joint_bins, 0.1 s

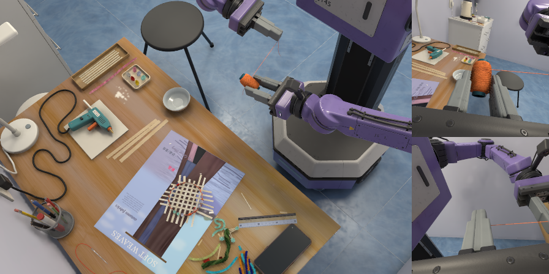R joints 73 83 102 138 146 56 -97, 309 -77 280, -20 96 -20, 98 20 0, 0. L joints 80 56 85 124 -24 -11 107, 442 -30 228, 20 -96 -18, -98 -21 0, 31. Torso joints 656. Camera 866 398 1103, -24 -41 -88, -73 67 -12

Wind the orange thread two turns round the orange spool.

123 127 122 117 126 136 112 0 128 128 128 128 128 128 128 0 128
